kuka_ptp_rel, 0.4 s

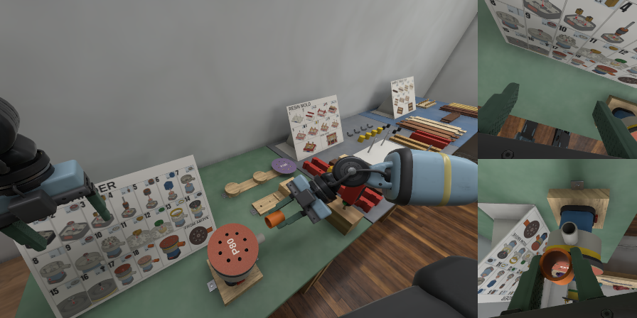R joints 115 74 -108 123 -57 42 97, 399 -199 170, 7 75 -66, -92 -21 -34, 30. L joints 141 49 -107 115 -69 88 85, 421 221 279, -1 0 -100, 36 -93 0, 85. Torso joints 456. Base. Head -16 36. Camera 167 -24 567, 77 -22 -59, -28 -96 0

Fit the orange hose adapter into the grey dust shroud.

R: PTP_REL {A1 -3.97, A2 -2.76, A3 -4.65, A4 -3.48, A5 0.59, A6 -5.02, A7 -6.94}
R: GRIP(18.5)
L: PTP_REL {A1 0.05, A2 0.04, A3 0.02, A4 0.06, A5 0.01, A6 0.02, A7 0.03}
